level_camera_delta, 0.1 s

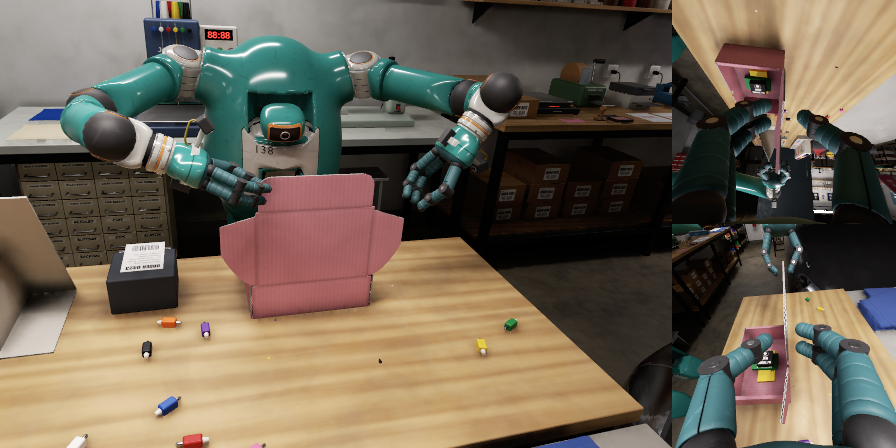R -114 297 757, 88 39 25, 26 3 -96, 25, tips 0 -21 145, 12 20 146, -12 21 146. L 172 331 834, -55 82 -16, 31 2 -95, 28, tips 0 23 145, 12 -22 146, -12 -22 147. Base. Camera 564, 2 43 90, 100 -5 0

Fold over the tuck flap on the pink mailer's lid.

R509503502500500500501t500499500i500500500m500500500 L500500500t500500500i500500500m500500500 B500500500
